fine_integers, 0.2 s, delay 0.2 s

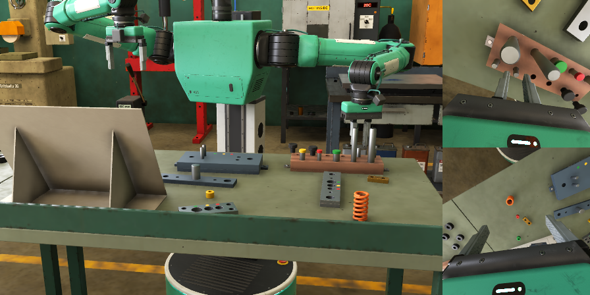R 483 -131 307, 0 0 -100, 0 100 0, 110. L 284 563 81, 1 0 -100, 50 -87 1, 26. Base. Camera 1781 804 474, -87 -41 -27, -42 91 -2
48328,-13144,30730,-14,-31392,23,11000,28435,56254,8062,30287,8147,71,2556,0,0,0

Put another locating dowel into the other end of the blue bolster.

48333,-13151,30724,-14,-31401,8,11000,28396,56218,5103,30368,8050,116,2556,-1,0,-4
